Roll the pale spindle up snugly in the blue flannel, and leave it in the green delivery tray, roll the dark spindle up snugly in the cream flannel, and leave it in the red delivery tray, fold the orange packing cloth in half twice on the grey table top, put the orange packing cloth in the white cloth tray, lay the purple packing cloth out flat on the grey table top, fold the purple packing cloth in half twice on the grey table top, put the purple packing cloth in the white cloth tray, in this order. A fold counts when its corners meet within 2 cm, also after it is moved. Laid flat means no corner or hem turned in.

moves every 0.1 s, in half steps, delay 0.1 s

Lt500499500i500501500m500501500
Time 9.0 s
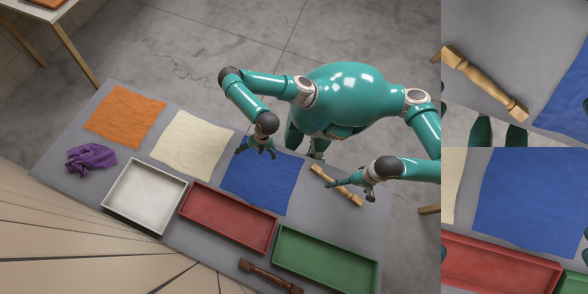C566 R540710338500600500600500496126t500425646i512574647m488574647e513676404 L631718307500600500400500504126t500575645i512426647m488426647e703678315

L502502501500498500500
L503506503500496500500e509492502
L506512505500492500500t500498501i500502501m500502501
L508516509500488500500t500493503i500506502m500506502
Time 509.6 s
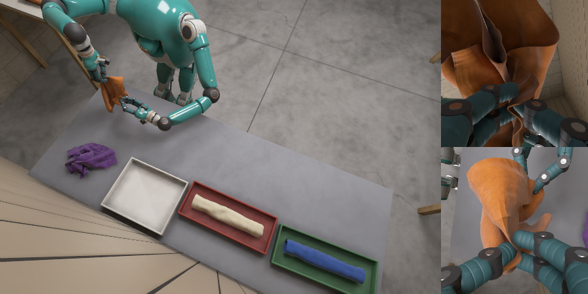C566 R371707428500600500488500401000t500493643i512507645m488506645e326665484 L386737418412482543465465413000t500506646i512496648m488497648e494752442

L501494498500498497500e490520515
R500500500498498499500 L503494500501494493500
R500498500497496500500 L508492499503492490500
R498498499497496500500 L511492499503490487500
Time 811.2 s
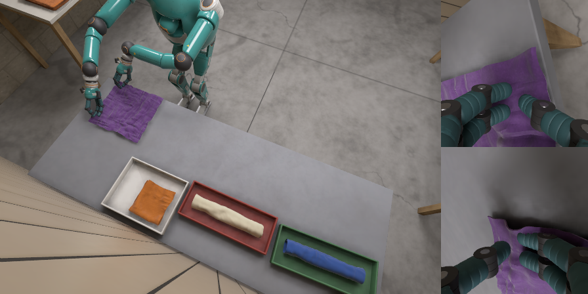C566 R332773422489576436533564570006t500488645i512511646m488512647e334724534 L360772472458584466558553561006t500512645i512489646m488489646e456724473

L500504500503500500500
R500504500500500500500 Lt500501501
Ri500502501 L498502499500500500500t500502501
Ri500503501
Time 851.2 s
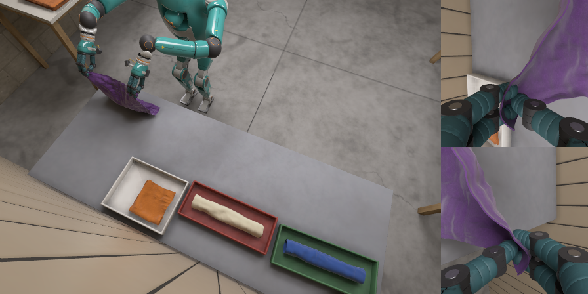C566 R339722448478570432470429437000t500494646i512504647m488504648e332712552 L404720416462570440530571563000t500505646i512495648m488496647e494702473

R487522472 L487522472
R487524472497500500500 L486524473499500502500
R489526473 L487526474
R487528474 L487528474
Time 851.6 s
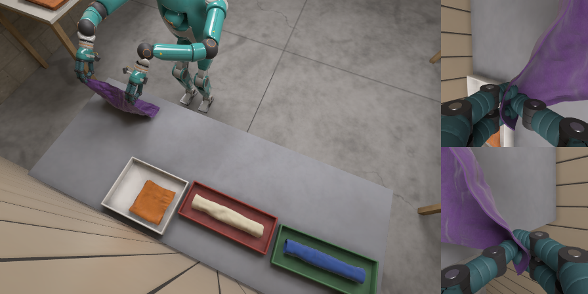C566 R336727441477569431470428438000t500494646i512504647m488504648e335713550 L401725410461569439530572562000t500505646i512495648m488496647e490704474

R489528473 L487528474499500502500
R490530474 L488530477
R491528480499500502500 L491528480
R491524482 L491524482
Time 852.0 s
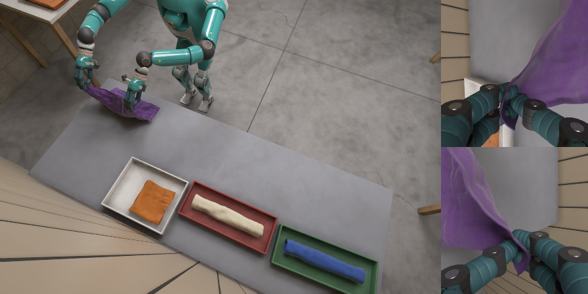C566 R334732436477569431471428438000t500494646i512504647m488504648e338715547 L399731405461569438529573562000t500505646i512495648m488496647e486707475

R493520487 L493518487
R498512490 L495512491497500500500
R498506496 L498506496
hold
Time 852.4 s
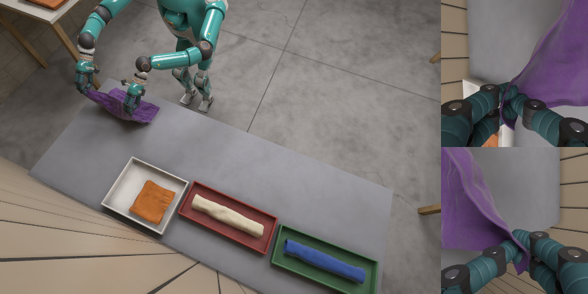C566 R333737433477568431471427438000t500494646i512504647m488504648e340716545 L397735402461568438529573561000t500505646i512495648m488496647e483708475

hold
R500500500
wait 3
R503504503 L503504500
R505510507 L506510502
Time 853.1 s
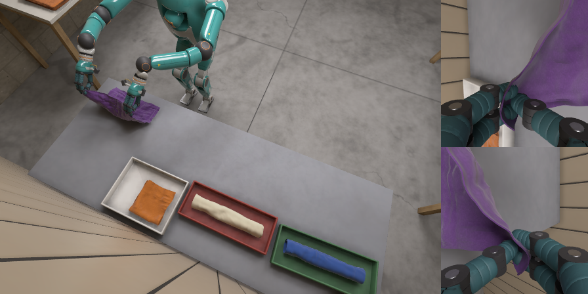C566 R332737433477568430471427438000t500494646i512504647m488504648e340716545 L397735402461568438529573561000t500505646i512495648m488496647e484709475

R504516511497500500500 L509516505
R507520513 L512520507e521508496
R509524518 L515524510499500502500e527510496
R511524522499502502500 L516524513
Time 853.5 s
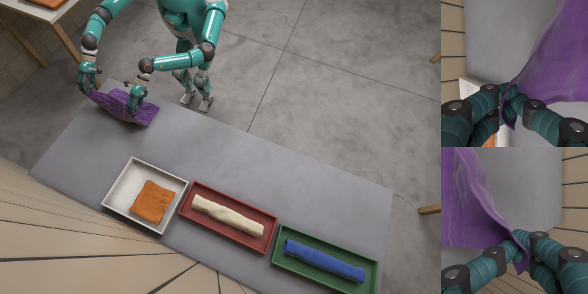C566 R334741436477567430471426439000t500494646i512504647m488504648e338719548 L399739403461568437529574561000t500505646i512495648m488496647e486710475

R512522523497502500500 L513522516499500502500
R511526524496500502500e484520526 L511524519497500503500
R511522524496500502500e483518527 L510524523496500502500
R511520527496500502500 L511520524496500502500
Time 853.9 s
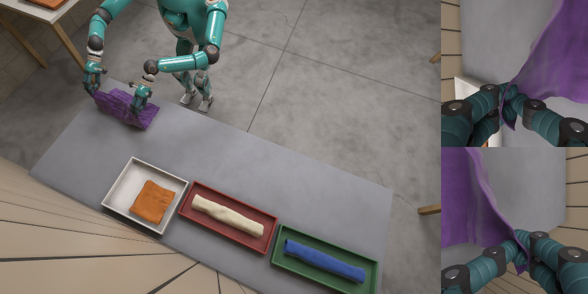C566 R336745440476566428471425441000t500494646i512504647m488504648e336724552 L402743406460566437528575560000t500505646i512495648m488496647e492714475

R513522528496500502500 L514520524496500502500
R513518528496500502500 L513518526496500502500
R513520528496500502500 L511520527496500502500
R513520528496500502500 L513520526496500502500
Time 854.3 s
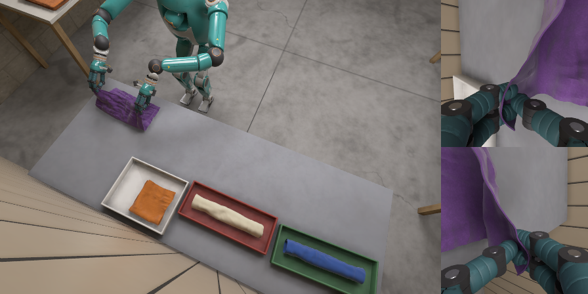C566 R339750447474563426473422443000t500494646i512504647m488504648e333729558 L405748412459563434527577557000t500505646i512495648m488496647e498718475

R514520527496500502500 L511520524496500502500
R513518526496500502500 L511518524496500502500
R511520527496500502500 L513520526496500502500
R513520528495500503500 L513520526495500503500
